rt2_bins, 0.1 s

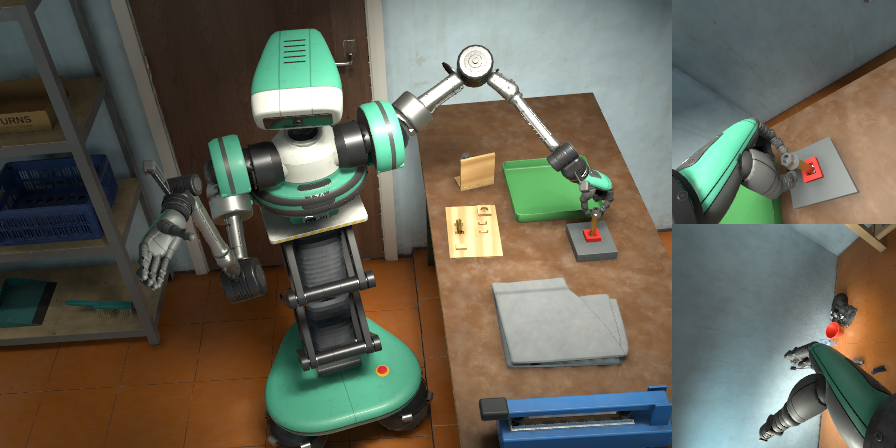R 514 -365 565, 96 23 17, 28 -88 -39, 96, tips 15 -12 123, 21 106 124, 4 106 125, -13 107 122, -28 104 102. L 262 732 134, 0 1 -100, -8 -100 -1, 17, tips 15 -25 124, 15 -69 126, 6 -44 73, -10 -40 66, -21 -39 59. Base. Camera 1652 -223 1574, -74 13 -67, 25 96 -10

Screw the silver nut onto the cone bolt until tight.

0 128 128 128 128 128 128 0 128 128 128 128 128 128 128 128 128 128 128 128 128 128 128 128 128 128 127 128 169 211 128 128 128 128 128 128 128 128 128 128 128 128 128 128 128 128 128 128
